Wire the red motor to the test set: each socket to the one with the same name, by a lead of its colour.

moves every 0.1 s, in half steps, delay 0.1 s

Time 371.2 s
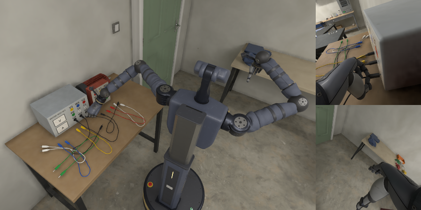C543 R666679521500600500549500587096t515488623i521606624m504606625r487607622l472604602e696663439 L392769499468593516543499590000t515460606i519446608m506455562r490457556l478458551e481690549

L486498517
hold
hold
L486498517
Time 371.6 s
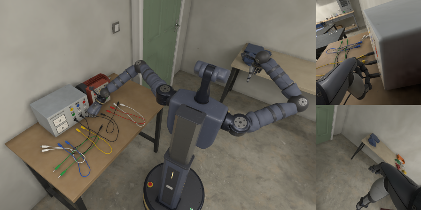C543 R666679521500600500549500587096t515488623i521606624m504606625r487607622l472604602e696663439 L392769500468593516543499590000t515460606i519446608m506455562r490457556l478458551e482690549

L487498520
hold
L488500518
L486502517
hold
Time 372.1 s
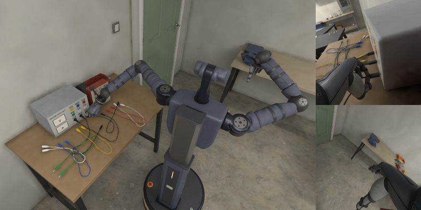C543 R666679521500600500549500587096t515488623i521606624m504606625r487607622l472604602e696663439 L392769500468593516543499590000t515460606i519446608m506455562r490457556l478458551e482690549

L486498517
hold
hold
L485498519
L482496522
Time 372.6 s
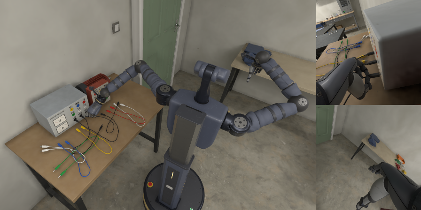C543 R666679521500600500549500587096t515488623i521606624m504606625r487607622l472604602e696663439 L392769500468593516543499590000t515460606i519445608m506455562r490457556l478458551e482690549

hold
L481496521
L482496522
L485496522
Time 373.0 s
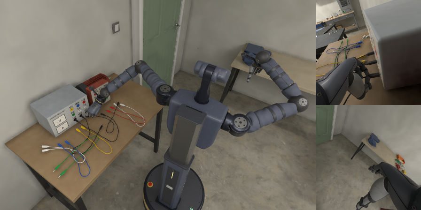C543 R666679521500600500549500587096t515488623i521606624m504606625r487607622l472604602e696663439 L392769500468593516543499590000t515460606i519445608m506455562r490457556l478458551e482690549

L487498520
L487500516
L487500513500502500500
L487498510
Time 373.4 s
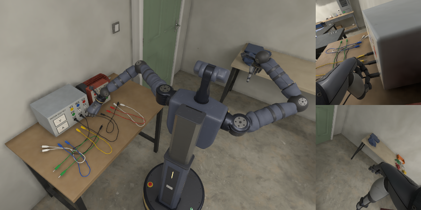C543 R666679521500600500549500587096t515488623i521606624m504606625r487607622l472604602e696663439 L391769501468593516543499590000t515460606i519445608m506455562r490457556l478458551e482691549

hold
L490496510
hold
hold
